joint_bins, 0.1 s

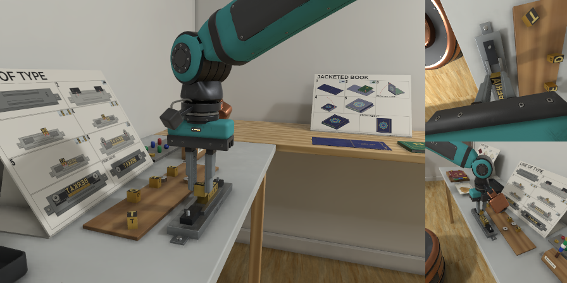R joints 23 -3 116 0 67 62, 555 -208 62, 0 0 -100, 100 9 0, 21. Camera 330 274 262, 38 -90 -22, -92 -39 1

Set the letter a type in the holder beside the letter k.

128 128 129 128 127 128 0
